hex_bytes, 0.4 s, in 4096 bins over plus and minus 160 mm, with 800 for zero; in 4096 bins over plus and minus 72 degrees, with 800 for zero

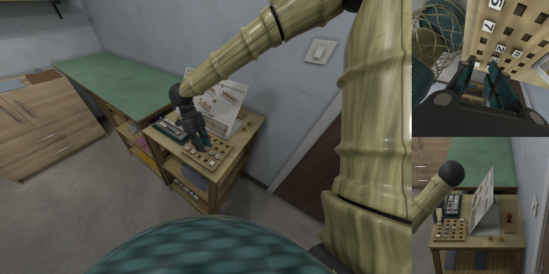R -13 456 396, 33 91 -24, 61 -1 80, 29. Head -5 46. Camera 565, 0 71 70, 100 0 0

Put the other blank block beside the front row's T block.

5BC7A6A6B7F87F77F0BD4800800
